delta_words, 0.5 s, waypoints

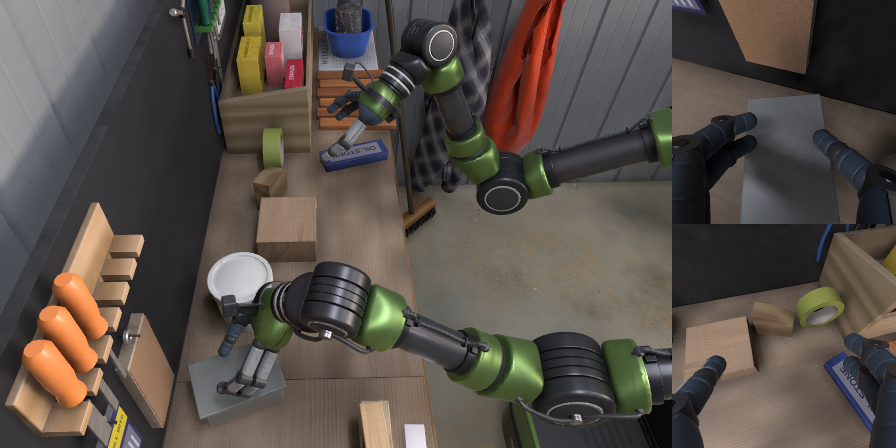R -10 595 799, -69 70 17, 16 -8 98, 109, tips 0 -64 146, 12 62 147, -12 63 147. L -160 693 369, -61 74 -28, -27 13 95, 51, tips 0 36 146, 12 -33 146, -12 -32 146. Camera 779, 0 73 69, 100 1 0

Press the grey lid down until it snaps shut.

R right 0 open 1t500500500i500500500m500500500 L right 50 down 13 away 21 tipaway 0 close 1t500499500i500500500m500500500
